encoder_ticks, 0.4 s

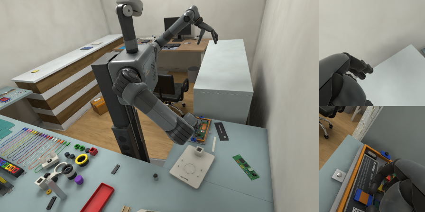R joints 54 32 -111 98 1 -25 69, 350 79 23, -3 2 -100, 38 92 1, 9, tips 16 29 108, 25 63 110, 6 45 64, -14 43 57. L joints -17 76 51 126 85 -91 21, 428 456 525, 0 0 -100, -100 0 0, 96, tips 17 13 122, 29 -106 123, 6 -107 125, -18 -107 121. Torso joints 791. Base. Camera 386 -788 877, -24 78 -58, 97 20 -12
2662,2413,780,3162,2055,1762,2833,9,16,29,108,25,63,110,6,45,64,-14,43,57,1854,2911,2624,3477,3010,1016,2285,96,17,13,122,29,-106,123,6,-107,125,-18,-107,121,791,0,0,2048

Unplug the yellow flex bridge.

2674,2420,779,3180,2063,1754,2832,9,17,29,107,25,65,109,6,43,73,-13,40,65,1854,2911,2624,3477,3009,1016,2285,96,17,13,122,29,-106,124,6,-107,125,-18,-107,121,791,0,0,2048
